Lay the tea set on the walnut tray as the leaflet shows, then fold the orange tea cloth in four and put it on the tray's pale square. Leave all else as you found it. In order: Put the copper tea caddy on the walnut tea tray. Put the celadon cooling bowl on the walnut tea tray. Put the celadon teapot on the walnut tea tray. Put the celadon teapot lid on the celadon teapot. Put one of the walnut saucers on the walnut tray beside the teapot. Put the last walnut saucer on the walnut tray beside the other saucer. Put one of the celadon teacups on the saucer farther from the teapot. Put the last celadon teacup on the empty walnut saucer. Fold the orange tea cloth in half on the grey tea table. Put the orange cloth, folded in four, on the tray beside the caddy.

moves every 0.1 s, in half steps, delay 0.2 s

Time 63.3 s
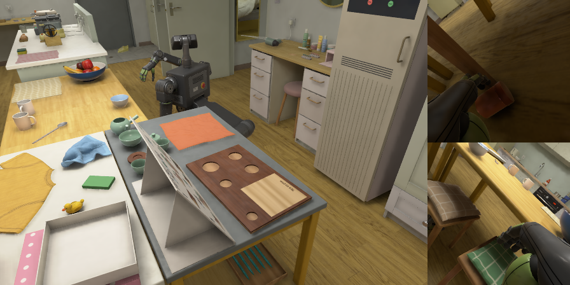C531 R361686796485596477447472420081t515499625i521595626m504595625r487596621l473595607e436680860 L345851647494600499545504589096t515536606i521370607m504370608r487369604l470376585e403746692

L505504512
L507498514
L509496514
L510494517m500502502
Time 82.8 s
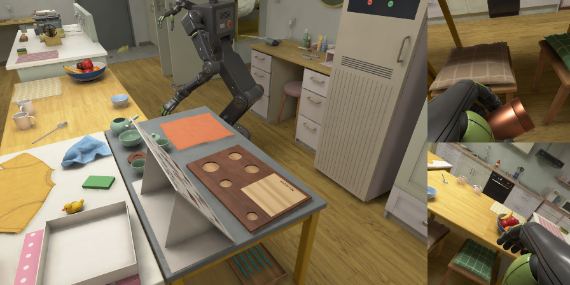C531 R402596824484594471414472457075t515502625i521593626m504592625r487593621l474590609e487584890 L402721725468586540574496568045t515485624i521425625m505425625r487431621l472429609e487635693

R484514498492534492500 L479424573520514521500
R484514500490534491500 L481424574518514521500
R484514498490534491500 L480424575517516523500
R484514496490534491500 L479426573517516523500e492506506
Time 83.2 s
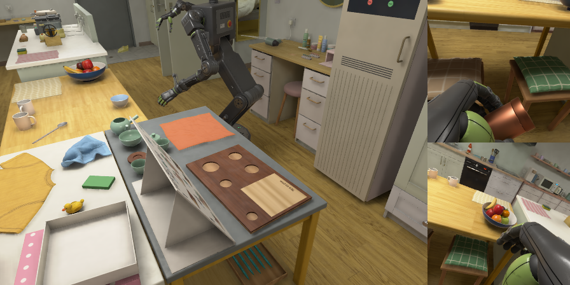C531 R398599823482593469405476483075t515502625i521593626m504592625r487593621l474590609e486585889 L397705741460574555581499559045t515485624i521425625m505425625r487431621l472429609e486632688

R484514496490534491500 L477426571518514521500e480508499
R484516498492534492500 L477424573518514521500e480512506
R484516498492534492500 L478424575517516523500e486516517
R484512498490534491500 L478424575517516523500
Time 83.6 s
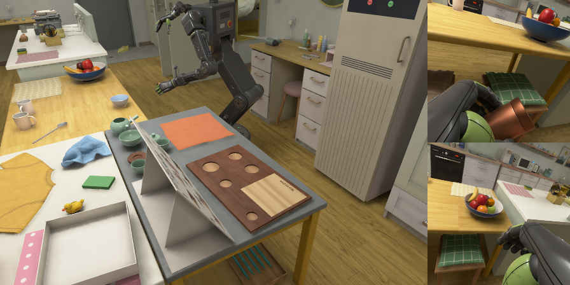C531 R394603823479592467402483513075t515502625i521593626m504592625r487593621l474590609e481587886 L391686760456557570587507549045t515485624i521425625m505425625r487431621l472429609e483634690

R484512498490534491500 L479426573518514521500
R484514496492534492500 L479426573518514521500
R484514496492534492500 L478424575518516521500e464522522
R484514498492534492500 L476424575518516521500e456524522
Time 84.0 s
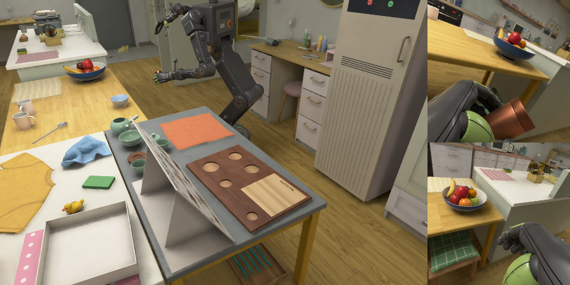C531 R391606822477591466407490535075t515502625i521593626m504592625r487593621l474590609e477589883 L387672774457543579590514541045t515485624i521425625m505425625r487431621l472429609e481637693

R484516498492534492500 L477426573517514523500e456524531
R484516496490534491500 L479426573517514523500
R484514496490534491500 L479426573518514521500
R486512497492532492500 L479428571518514521500
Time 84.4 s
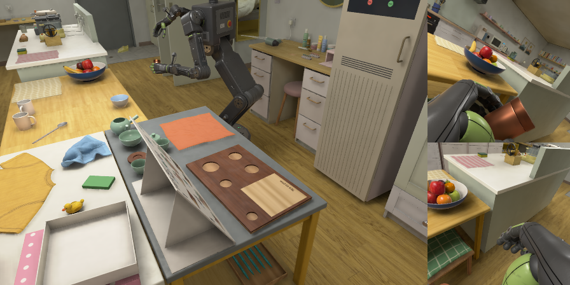C531 R387610822474591467419498558075t515502625i521593626m504592625r487593621l474590609e470590878 L382655791461525589591524534045t515485624i521425625m505425625r487431621l472429609e472642699

R488510497493528494500 L481434563514512518500
R490508498493524494500 L484444552511510515500
R494506499495518497500e485496484 L489458538510508511500
R497502497497512497500 L492472525506506508500
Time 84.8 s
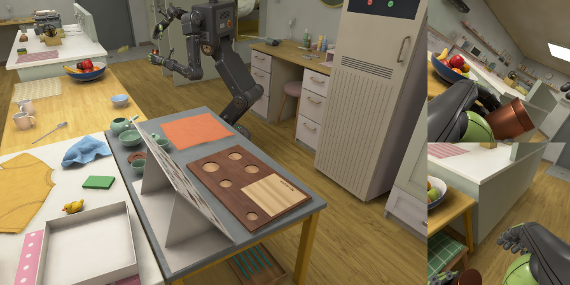C531 R383613821471590467436508576075t515502625i521593626m504592625r487593621l474590609e464592870 L377639807468508594590534528045t515485624i521425625m505425625r487431621l472429609e458647709

R500500498500506500500 L497484512503504505500
R502498499500502500500
hold
hold
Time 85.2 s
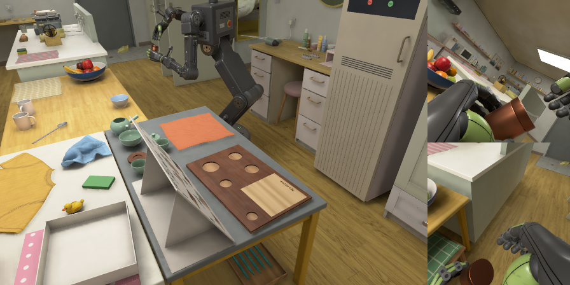C531 R382614821470590468441509580075t515502625i521593626m504592625r487593621l474590609e462592869 L376635811471504596589537526045t515485624i521425625m505425625r487431621l472429609e453647710

L502498500
R500500500
R495512495
R493526488500500498500
R490536483
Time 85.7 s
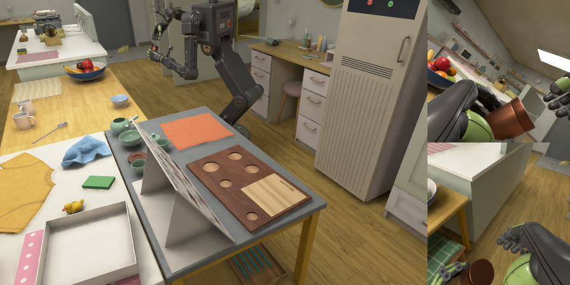C531 R382614821470590467441509580075t515502625i521593626m504592625r487593621l474590609e462592869 L376635811471504596589537526045t515485624i521425625m505425625r487431621l472429609e453647710

R486540480500500498500
R488538483
R491536486
R493530488 Lt502484498i500508499m499505499r501500500
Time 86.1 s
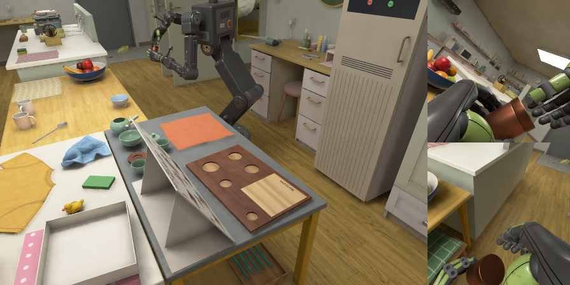C531 R378622817472590468441510580075t515502625i521593626m504592625r487593621l474590609e461595865 L376635811471504596589537526045t515485624i521425625m505425625r487431621l472429609e453647710

R494524492
R497514495
hold
hold
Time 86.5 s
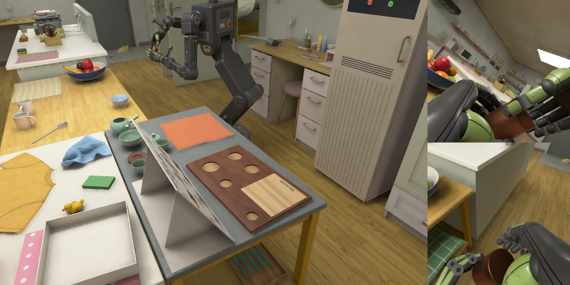C531 R376629815472590468441510580075t515502625i521593626m504592625r487593621l474590609e460599862 L376635811471504596589537526045t516484625i521425626m504425625r488431621l472429609e453647710

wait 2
Rt500505500i500495500m500494500r500493500l499495501
Rt500511500i500489500m500488500r500487500l499488501
Rt500511500m500488500r500488500l499490500
Rt500510500i500490500m500488500r500488500
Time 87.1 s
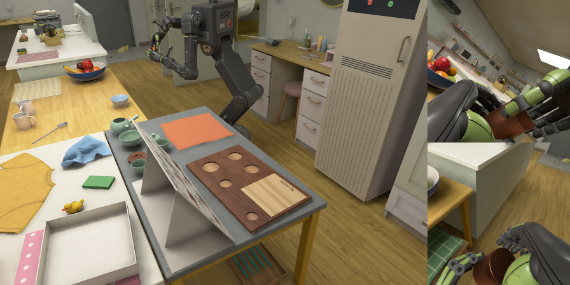C531 R376629815472590468441510580070t515504625i521590626m504589625r487589621l473586610e460599862 L376635811471504596589537526045t516484625i521425626m504425625r488430621l472429609e453647710

Rt500510500i500489500m500488500r500488500l500494499
Rt500509500i500488500m500488500r500488500l500491500
Rt500499500i500495500m500499500r500496500l500496500
Rt500504499i500501499m500499499
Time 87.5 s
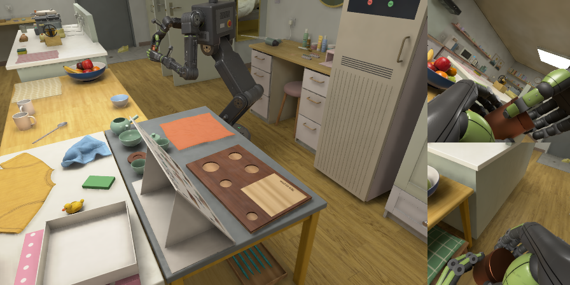C531 R376629815472590468441510580045t515515625i521576626m504576626r487573621l473576609e460599862 L376635811471504596589537526045t516484625i521425626m504425625r488430621l472429609e453647710

Rt501510498i500500499m500498498
Rt501514498i500497499
Rt501511498m500496498 Lt500485498m500506499
Rt500512498i500492499m500492498r500498500l500497500
hold
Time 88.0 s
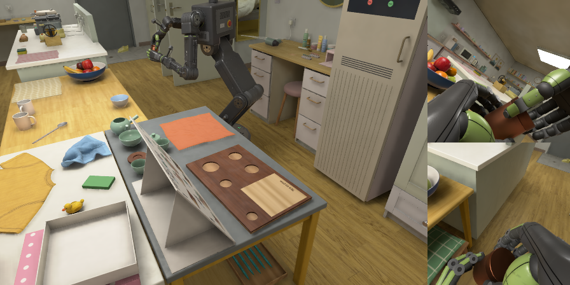C531 R376629815472590468441510580044t515517624i521575625m504577625r487571621l473573609e460599862 L376635811471504596589537526045t516484625i521425626m504425625r488430621l472429609e453647710

Rr500498500
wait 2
B498502501
B494505502
B489509504
